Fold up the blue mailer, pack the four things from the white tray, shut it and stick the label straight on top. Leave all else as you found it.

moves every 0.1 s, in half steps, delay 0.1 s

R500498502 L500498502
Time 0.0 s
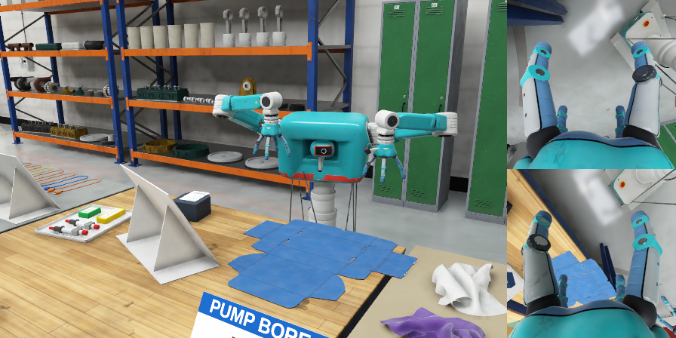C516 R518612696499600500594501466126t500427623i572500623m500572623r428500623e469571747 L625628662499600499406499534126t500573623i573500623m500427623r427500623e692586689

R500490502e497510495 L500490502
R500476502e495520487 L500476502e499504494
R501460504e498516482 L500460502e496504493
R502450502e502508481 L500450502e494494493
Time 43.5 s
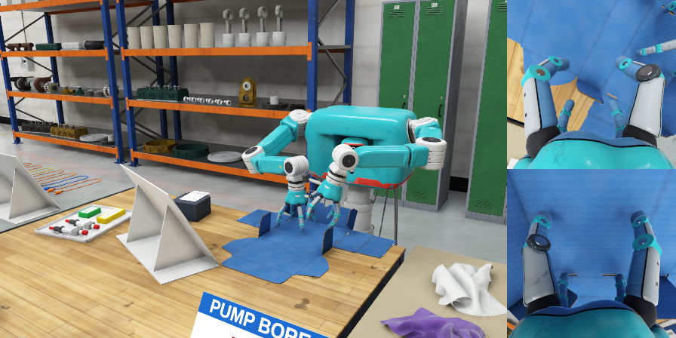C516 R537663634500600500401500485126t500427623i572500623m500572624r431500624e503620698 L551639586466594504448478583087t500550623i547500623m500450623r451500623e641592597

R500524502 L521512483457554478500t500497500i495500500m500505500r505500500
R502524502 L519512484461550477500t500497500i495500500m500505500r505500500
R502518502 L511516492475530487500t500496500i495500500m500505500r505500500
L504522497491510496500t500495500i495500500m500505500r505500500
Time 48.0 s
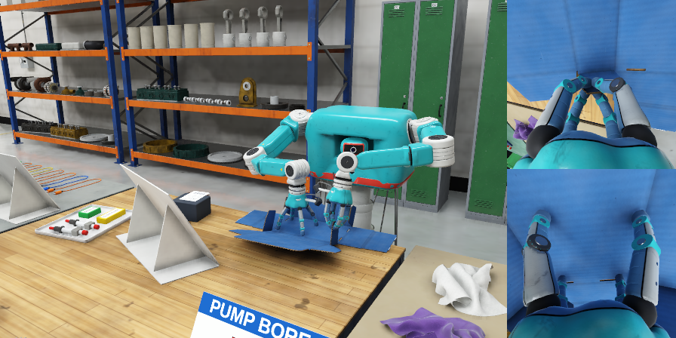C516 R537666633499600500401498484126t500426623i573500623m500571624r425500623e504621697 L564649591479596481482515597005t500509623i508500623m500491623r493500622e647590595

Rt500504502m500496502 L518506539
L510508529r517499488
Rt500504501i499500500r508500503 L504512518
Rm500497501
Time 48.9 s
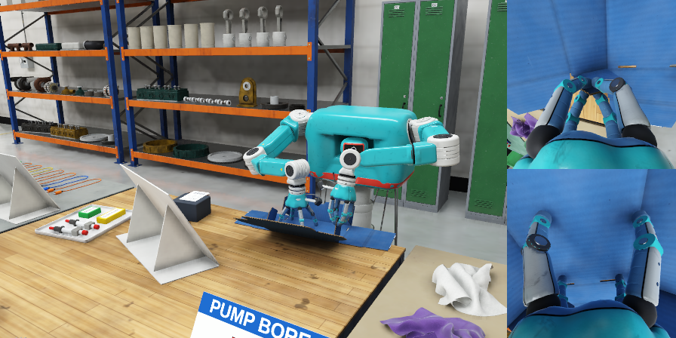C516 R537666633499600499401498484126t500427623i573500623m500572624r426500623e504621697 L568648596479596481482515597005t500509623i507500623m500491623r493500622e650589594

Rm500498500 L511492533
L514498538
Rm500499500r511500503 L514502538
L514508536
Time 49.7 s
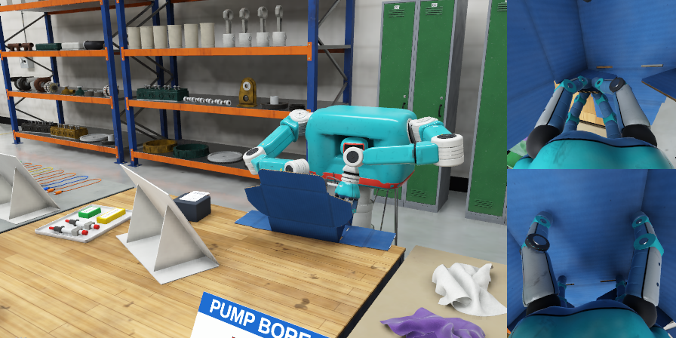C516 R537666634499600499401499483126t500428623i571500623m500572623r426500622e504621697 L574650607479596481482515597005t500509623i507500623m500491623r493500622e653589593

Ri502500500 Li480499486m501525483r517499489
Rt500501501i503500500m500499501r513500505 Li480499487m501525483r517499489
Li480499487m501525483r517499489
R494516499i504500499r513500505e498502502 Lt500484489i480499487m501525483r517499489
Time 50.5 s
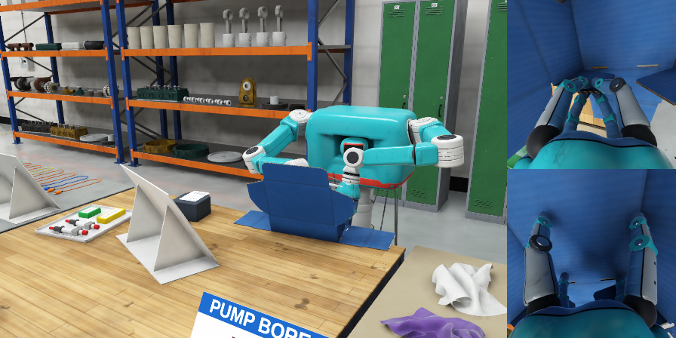C516 R537665634499600501402500482126t500429624i572500624m500572624r435500626e503619697 L574650608479596481482515597004t500509623i507500623m500491623r493500622e653589593

R503516516500484500500t500498499i500500499m500501499r492500497 L508518517i480498487m502524483r517498489
R501524504500494500500i499500501r489500497 L513526522i480498487m502524483r517498489
R500520502i498500501r490500497 L513532522i480498487m502524483r517498489
R497518505500502498500r490500497 L508532517i480498487m502524483r517498489
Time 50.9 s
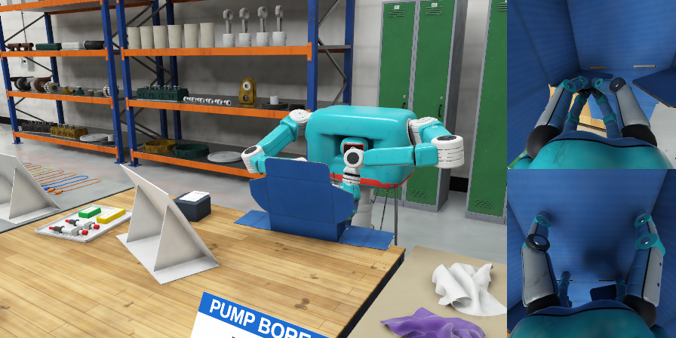C516 R538666636499600500405500469126t500428623i574500622m500572623r435500625e502620698 L575652610478596482483515597004t500509622i507500623m500491623r493500622e654590593

R493516506498506498500r492500497 L497524505504498497500i480498487m502524484r517498489
R490512502498508498500r494500497 L489516494504494499500i480498487m502524484r517498489
R486512501498510498500 L483512485504494499500i480498487m502524484r517498489
R486512501500512498500i498500501m500500501 L480512482i480498487m502524484r517498489
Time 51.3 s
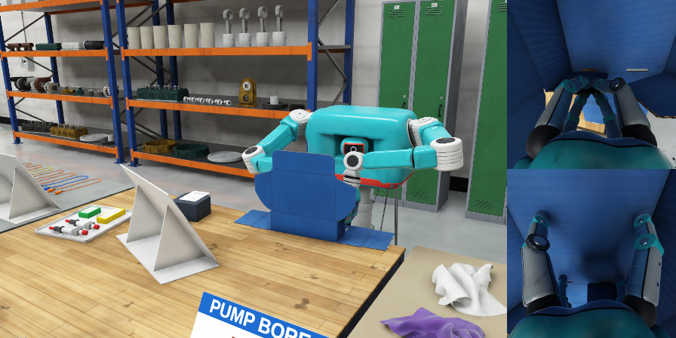C516 R537666636499600501404499472126t500427623i574500623m500573623r427500623e502620698 L575655612479596482481514597003t500509622i507500623m500492623r493500622e653592594

R486512501502512498500r498500499 L478512480i480498487m502523484r517498489
R484512501502512498500t500502501 L480514480i480498487m502523484r517498489
R484512501502512498500r500500501 L484514481i480498487m502523484r517498489
R488512500i498500501 L487514484502502498500i480498487m502523484r517498489
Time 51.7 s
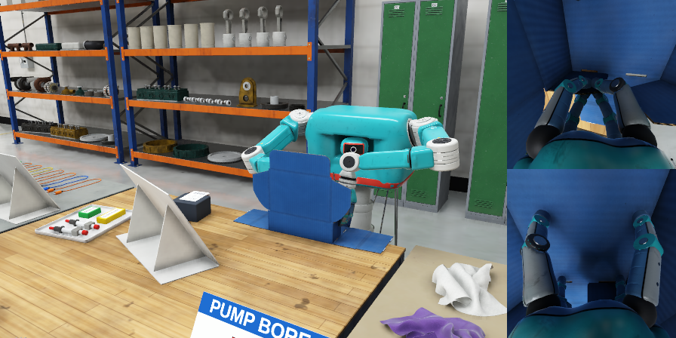C516 R535666636499600499402499478126t500426623i574500623m500573623r424500622e501620699 L571654609479596482480514597003t500508622i507500623m500492622r493500622e650593594

R490512502502506498500i498500501r501500501 Li480498487m502523484r518498488
Rr502500501 Li480498487m502523484r518498489
Rt500503501 Li480498487m502523484r518498489
Rm500499500r503500501 Li480498488m502523485r518498489
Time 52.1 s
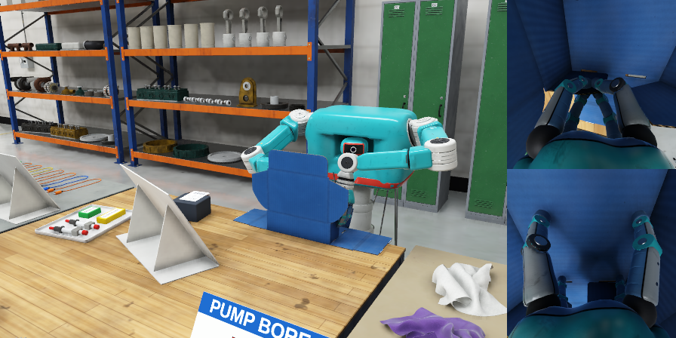C516 R534666635499600499402499482126t500426623i573500623m500573623r424500622e501620699 L570655608479596482481514597003t500508622i507500623m500492622r493500622e649593594

L497510495504492497500t501480485i473498480m502530476r525498482
Rt500503501r504500501 L492506502507474496500t501475479i467498471m501536467r532498473e477502507
Rm500499500 L483506508509456494500i466498470m501536466r532498472e467500509
Rr505500502 L478512511509448496500t501475479i466498470m501536466r532498472
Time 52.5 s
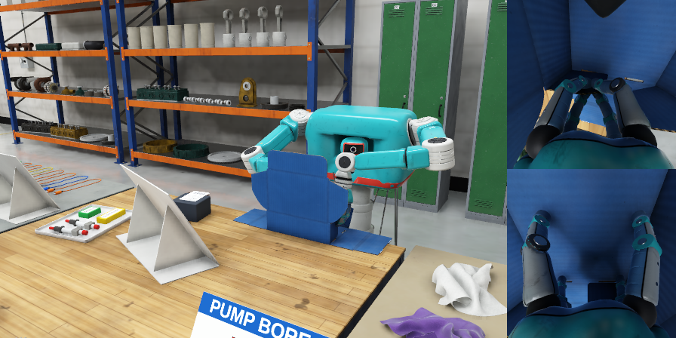C516 R534666635499600500402499482126t500427623i573500623m500573623r425500622e501620699 L568654608483597482469512594002t500508622i507500623m500492622r493500622e647592595

R498502509 L477518509508446498500t501475479i466498469m501536466r532498471
R504480522r506500503 L476522505508448498500t501475479i466498469m501536466r532498471
R510454531t500503501 L480524500506458499500t501475479i466498470m502536467r532498471
R511434524t500499500i500500499r501500500e480460502 L491520498504478499500t501475479i466498470m502536467r532498472
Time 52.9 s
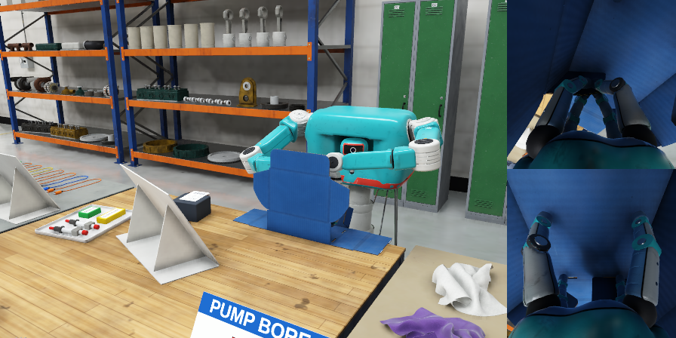C516 R535664639500600500402500482126t500429624i572500624m500573623r429500624e500621700 L563655611491598481437509577002t500508622i507500623m500492622r493500622e637594598

R507428513r498500499e476432495 L499520496504492499500t500476481i465500466m500535467r534500468
R503424505i501500499e480422490
R498424502e484426491 L504520497
R498422500i501500500e488426492
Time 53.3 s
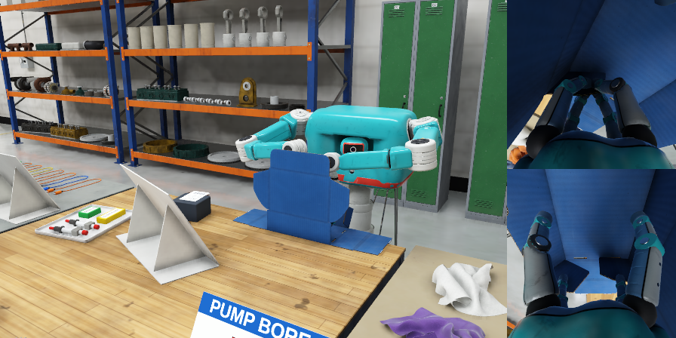C516 R536648642500600500402500483126t500428624i572500623m500572623r428500624e495608700 L562655611492598481432509573002t500508622i507500623m500492622r493500622e635594599

R484430511499500496500e478446515
R444448538491498486500
R409466562485498477500
R397478574483500475500
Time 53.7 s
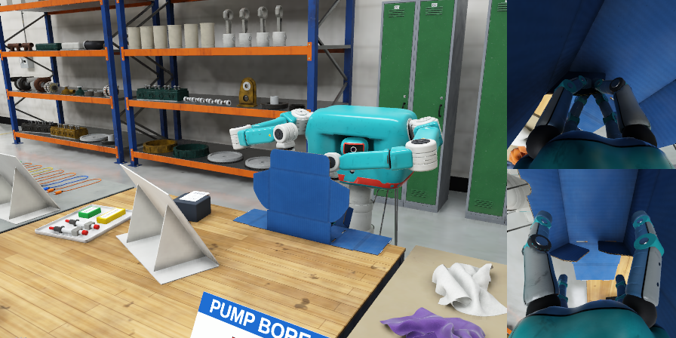C516 R525634649510599493402508482126t500428624i573500623m500572623r428500623e484598713 L562655611492598481432509573002t500508622i507500623m500492622r493500622e635594599

R406490580483500475500
R420512590483500475500e465528656
R432530598483500475500
R441542602485500475500
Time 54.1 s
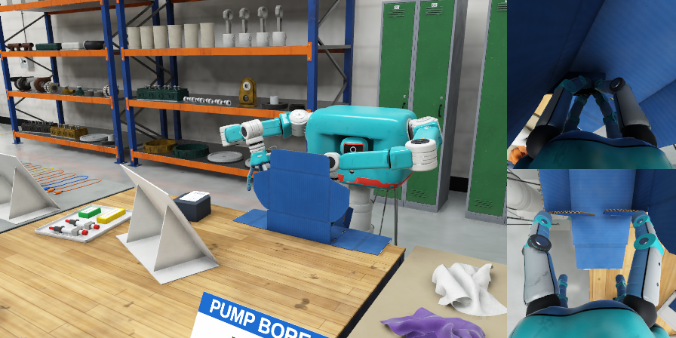C516 R510635666526595481405523480126t500428624i573500623m500572623r428500623e476601739 L562655611492598481432509573002t500508622i507500623m500492622r493500622e635594599

R446546603485500475500
R446548603483500475500
R445552601483500475500
R450564594485500475500
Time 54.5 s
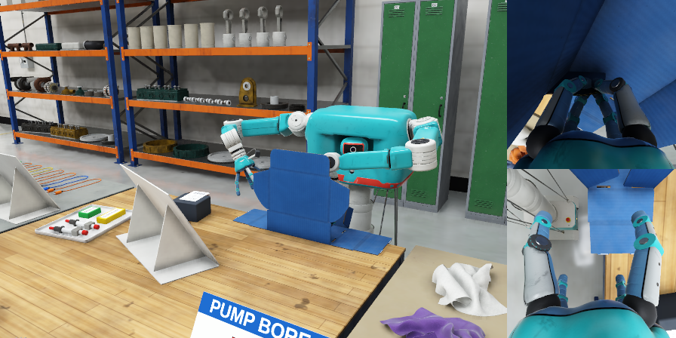C516 R498645689544584469411538476126t500428624i573500623m500572623r428500623e479601774 L562655611492598481432509573002t500508622i507500623m500492622r493500622e635594599

R462580575485500475500
R482604542483500475500
R501620514483500475500
R510626498483500475500
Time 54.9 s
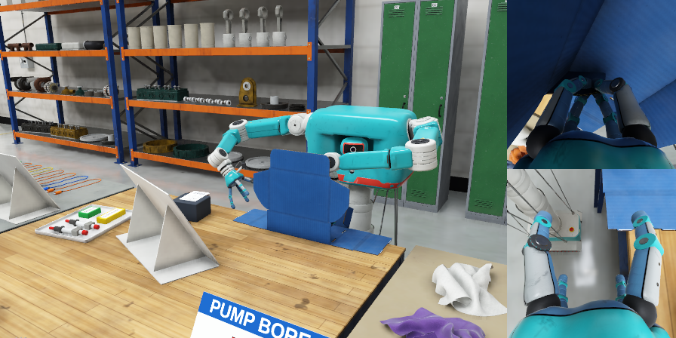C516 R492664701559569459419551470126t500428624i573500623m500572623r428500623e486606789 L562655611492598481432509573002t500508622i507500623m500492622r493500622e635594599

R511606494485500478500
R509556496494498489500
hold
R500498500
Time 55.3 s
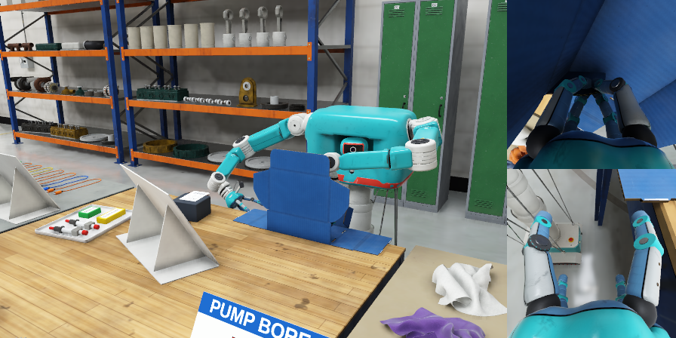C516 R494681701568557454427558464126t500428624i573500623m500572623r428500623e491626785 L562655611492598481432509573002t500508622i507500623m500492622r493500622e635594599

hold
R510498490
R538496468
R554486456
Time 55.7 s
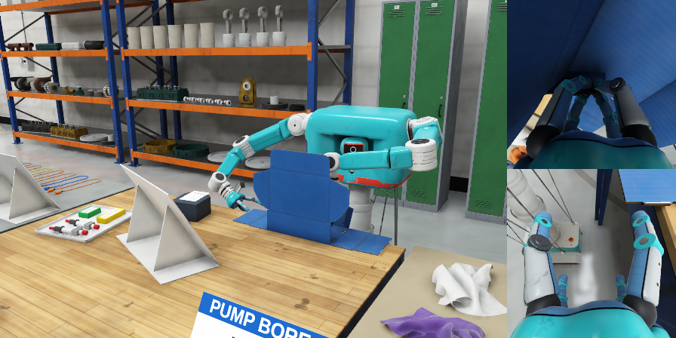C516 R496681699567558454426558465126t500428624i573500623m500572623r428500623e491626785 L562655611492598481432509573002t500508622i507500623m500492622r493500622e635594599

R544468466
R529452480e488474502
R522434485500502502500
R521426483497506507500
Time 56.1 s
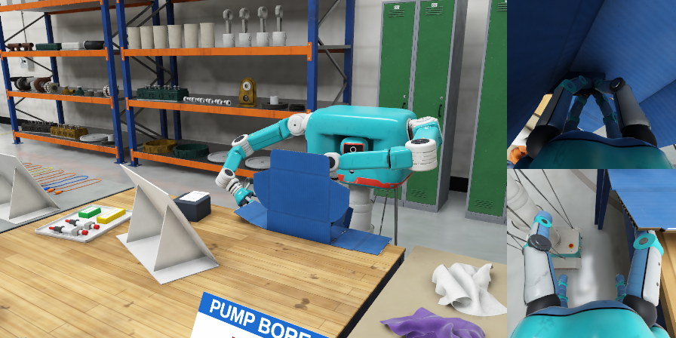C516 R505674693567558454426558465126t500428624i572500623m500572623r428500623e489624784 L562655611492598481432509573002t500508622i507500623m500492622r493500622e635594599

R525428474489514518500
R532438465480518531500
R538448457470516535500i503500499
R539460453468514533500i504500499
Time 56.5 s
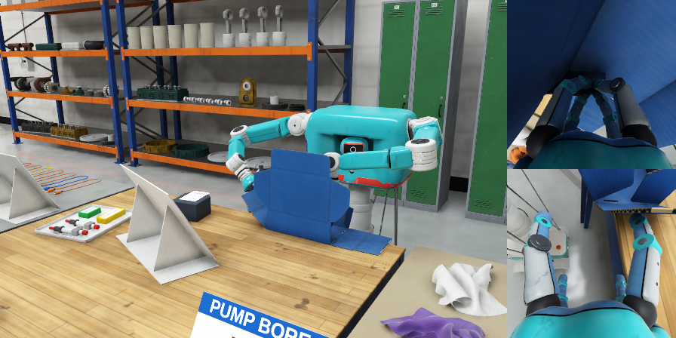C516 R511660687551563442414540468126t500428624i570500624m500572623r428500623e487614788 L562655611492598481432509573002t500508622i507500623m500492622r493500622e635594599

R538476456469512529500e490484492 L504522497
R536486458472512524500i504500499e498516488
R534492456476512521500e516570489
R531496453481516518500
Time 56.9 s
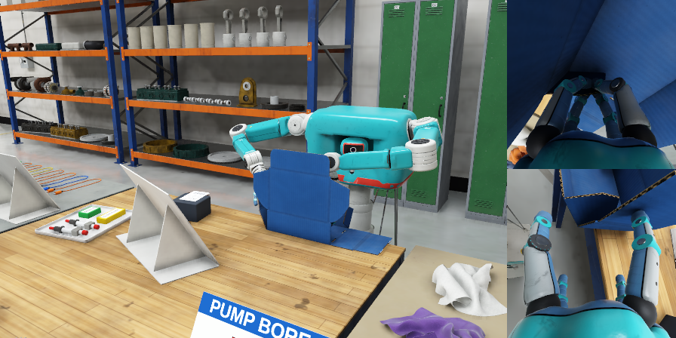C516 R519656677532557424405514471126t500428624i573500623m500572623r428500623e486612787 L562655611492598481432509573002t500508622i507500623m500492622r493500622e635594599

R518498449490516512500
R501498447501514504500i501500499
R490494449511508496500i500500499
R484490454520504490500
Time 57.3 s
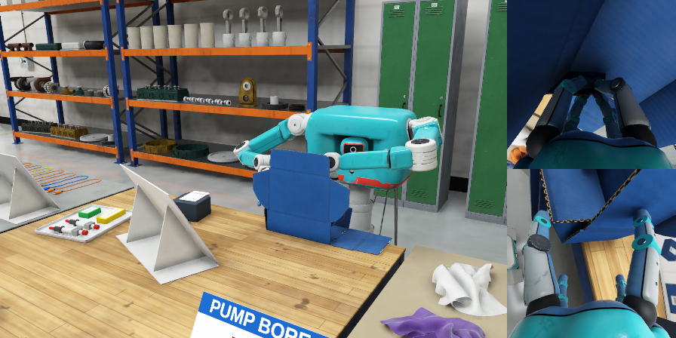C516 R521655666520555419402507480126t500427623i575500623m500572623r428500623e491632780 L562655611492598481432509573002t500508622i507500623m500492622r493500622e635594599

R490486461525500491500i499500500
R504482471524494497500
R518488476518488500500
R525498472510482500500i499500501
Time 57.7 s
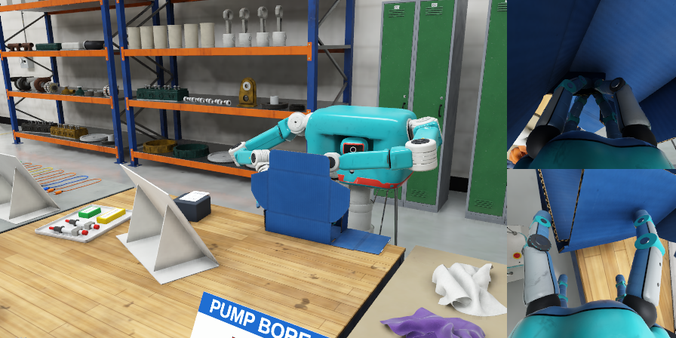C516 R521652659524566429403515481126t500427623i574500622m500572623r428500623e486630766 L562655610492598480432509573002t500508622i507500623m500492622r493500622e635594599

R525508470508478498500t500501500
R523518473507478494500
R519526476504480491500t500501500i498500501
R514530481504480489500
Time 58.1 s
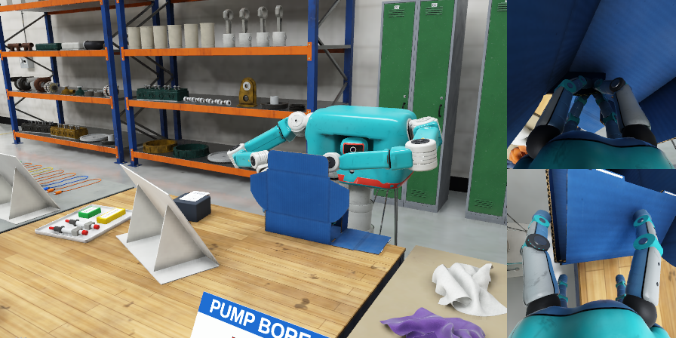C516 R526654654537568436407519467126t500427623i575500622m500572623r428500623e485630757 L562655610492598480432509573002t500508622i507500623m500492622r493500622e635594599

R510526488504484491500t500504501i493500502m500495501r504500501
R507516494505492495500t500508502i487500504m500489503r510500503
R508506500506498499500t500507502m500490503
R507504503506500501500t500506502i488500504m500492502r508500502
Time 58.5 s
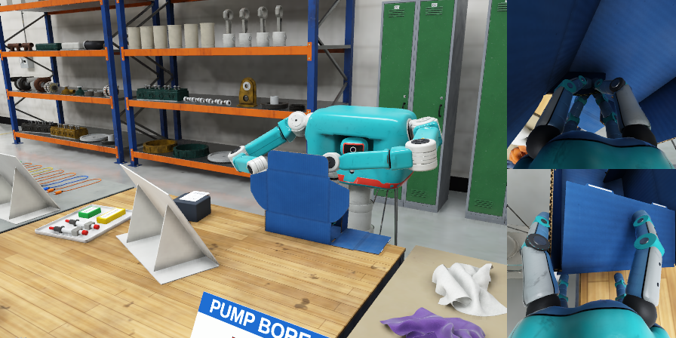C516 R528658652546566441412525460122t500430624i572500623m500566625r433500625e486632753 L562655610492598481432509573002t500508622i507500623m500492622r493500622e635594599

R505504503508500500500t500505501i489500503m500495501r505500501
R507502505509502504500i489500503
R507500505512502508500
R507498505514502507500r504500501
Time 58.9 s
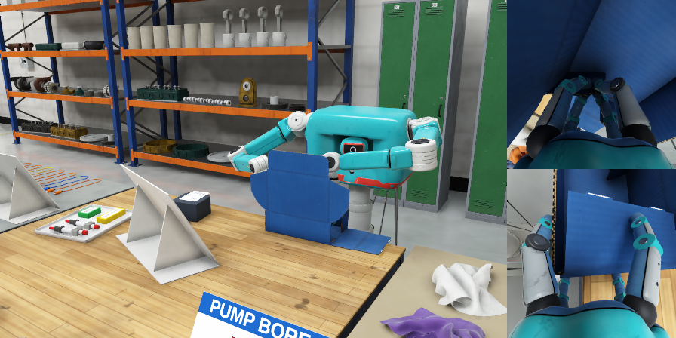C516 R530658653544570444411525462114t500434624i569500624m500561626r437500626e485631752 L562655610492598481432509573002t500508622i507500623m500492622r493500622e635594599

R505498505514504507500
R505500505512504508500
R505502505509502506500
hold
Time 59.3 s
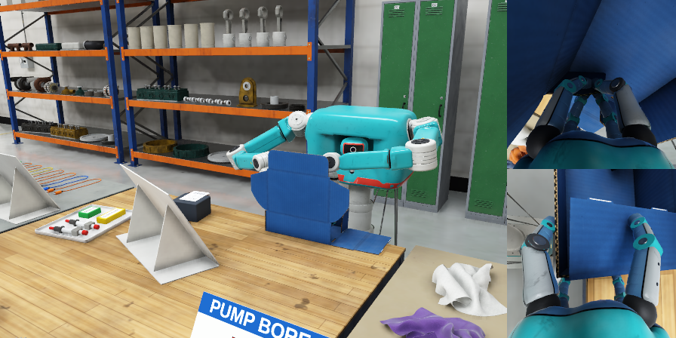C516 R530658654538577448409523466111t500436625i568500624m500560626r439500626e484629748 L562655610492598481432509573002t500508622i507500623m500492622r493500622e635594599

R500502502r501500500
R500502502502500500500
hold
hold
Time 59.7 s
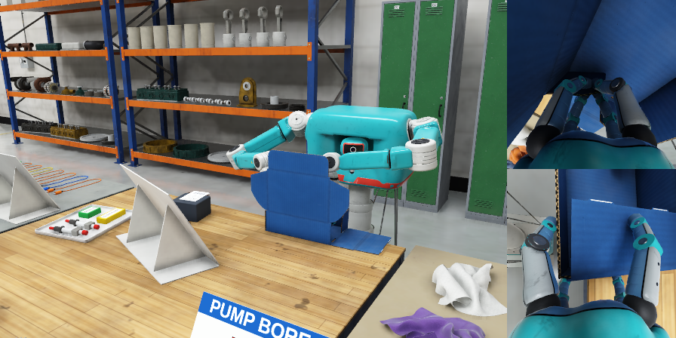C516 R530658654538577449408523467110t500436625i568500624m500560626r439500626e484629748 L562655610492598481432509573002t500508622i507500623m500492622r493500622e635594599

hold
hold
R501502504507500503500
R503504505511502506500
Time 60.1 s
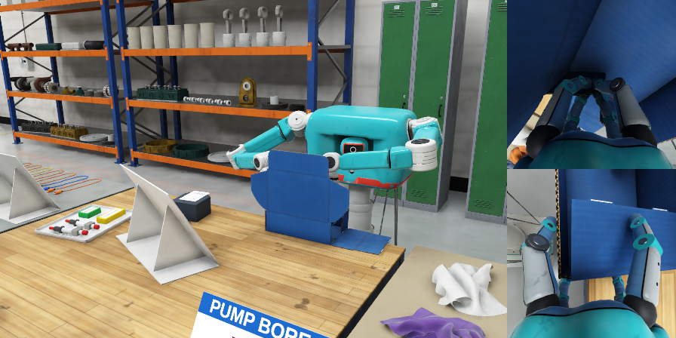C516 R530658654537578449408523467110t500436625i568500624m500560626r439500626e484629748 L562655610492598481432509573002t500508622i507500623m500492622r493500622e635594599

R505504505512502508500t500504500i489500501m500496499r504500499
R505502505512502510500
R503502505515502511500i489500501r503500499
R503502505515504511500t500503499i489500501m500497499r503500499
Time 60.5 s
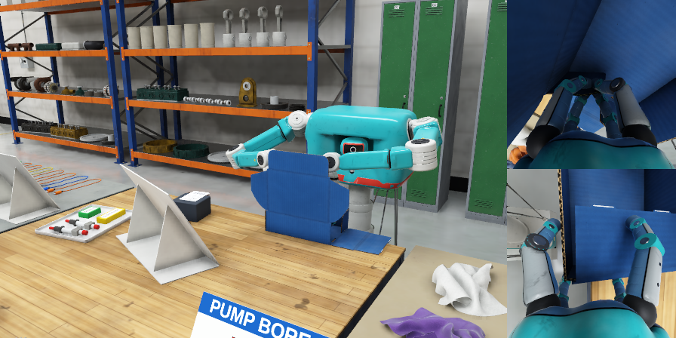C516 R531658655531584455406519471103t500440625i565500624m500556625r443500626e484627744 L562655610492598481432509573002t500508622i507500623m500492622r493500622e635594599

R504504507516504509500t500503500i489500502m500497500r503500500
R502504508515502505500t500504499i489500501m500497499r504500499
R499504506517502505500t500504500i488500501m500496500r504500500
R501506506518502507500t500504499m500496499r504500499
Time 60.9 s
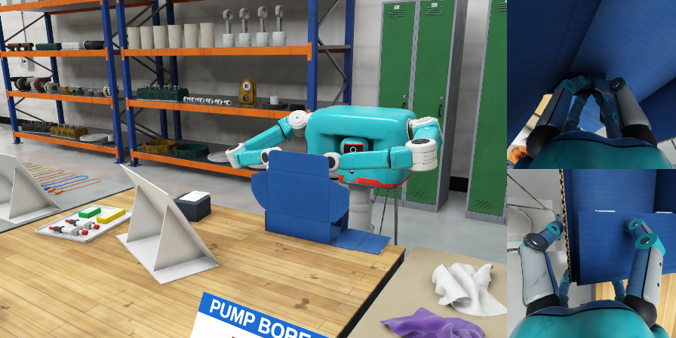C516 R532659657525589463405516475095t500444624i562500624m500553625r447500625e483625739 L562655610492598481432509573002t500508622i507500623m500492622r493500622e635594599

R503504504518502509500t500504499i487500500m500496499r504500499
R501504504518500509500t500504499i488500500m500496499r504500499
R499504504518500507500t500505500i487500500m500495499r505500499
R501502506515500503500t500505500i487500500m500495499r505500499
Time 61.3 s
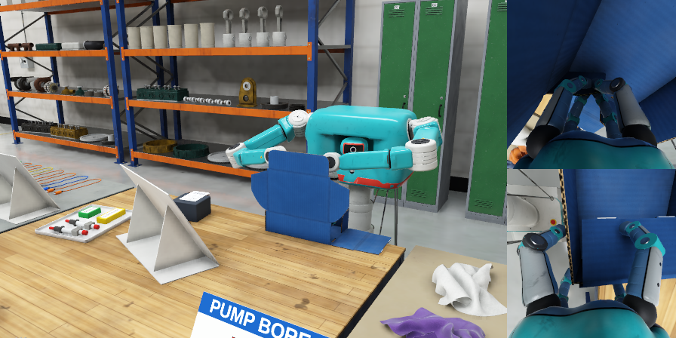C516 R532660658519595475403514478085t500449623i556500623m500548624r452500624e484623733 L562655610492598481432509573002t500508622i507500623m500492622r493500622e635594599

R501502506515502503500t500506500i487500500m500494499r506500499
R499502504515502503500t500505500i487500500m500494500r506500500
R499502504515500505500t500505500i488500500m500495500r505500500
R499502504516500507500t500507499i486500499m500493499r507500499
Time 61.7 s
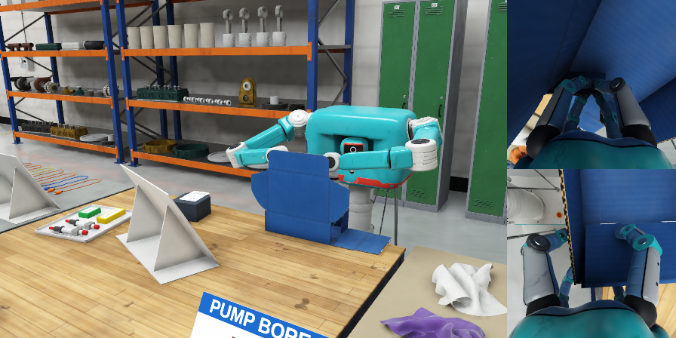C516 R532660659517597485403514480073t500455623i548500623m500541623r458500623e484622728 L562655610492598481432509573002t500508622i507500623m500492622r493500622e635594599

R501500504512500508500t500507499i486500499m500493499r507500499
R501498504510500510500t500507499i487500498m500493499r507500499
R501496504511500514500t500506499i487500498m500493499r507500499
R501494504511500516500t500506499i488500498m500494499r506500499
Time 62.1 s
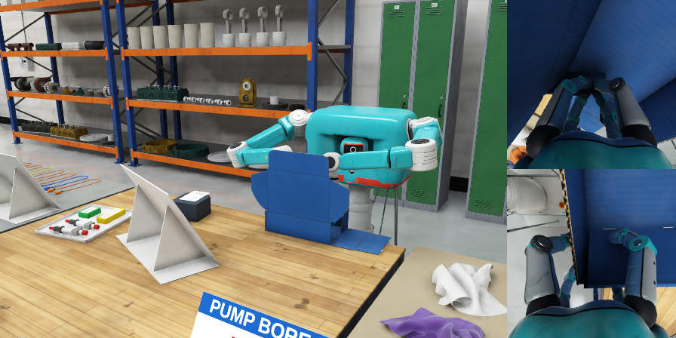C516 R532660661510599494402508481057t500464622i540500623m500534622r466500622e486620723 L562655610492598481432509573002t500508622i507500623m500492622r493500622e635594599

R499494504509500514500t500505499i489500498m500494499r505500499
R499498506508500511500t500503500i491500499
R499496506i493500499m500498500r502500500
R499494506
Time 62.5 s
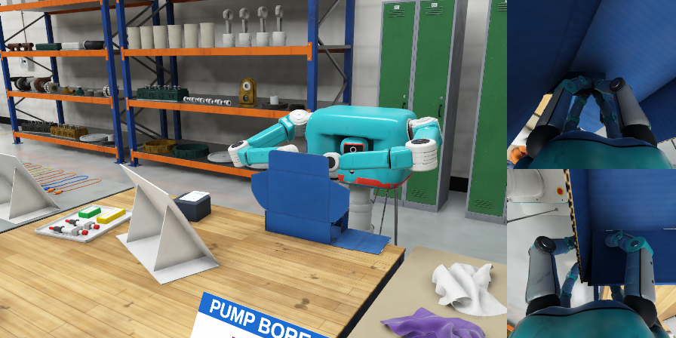C516 R532659662500600500402500481046t500469622i533500622m500528621r471500621e487618718 L562655610492598481432509573002t500508622i507500623m500492622r493500622e635594599

R497494507
R497494507
R499494504t500501500i493500499m500498500r502500500
R498494502t500502499i492500498m500497499r503500499
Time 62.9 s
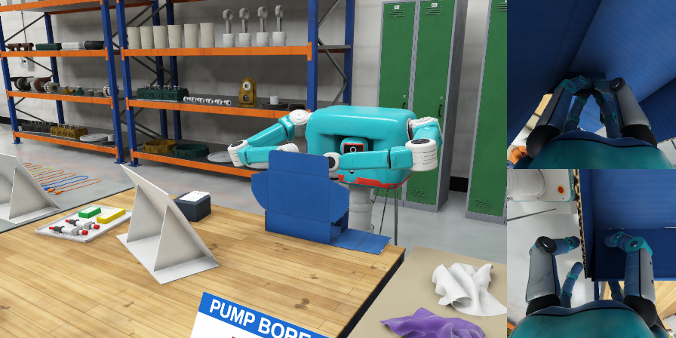C516 R532658663500600500402500481045t500469622i533500622m500527621r472500621e487617718 L562655610492598481432509573002t500508622i507500623m500492622r493500622e635594599

R498490502t500503499i490500498m500496499r504500499e494484499
R498488500t500504499i490500497m500496498r505500498e491476498
R498490500i489500497m500495499r505500499
Rt500503499i489500496m500495498r505500498
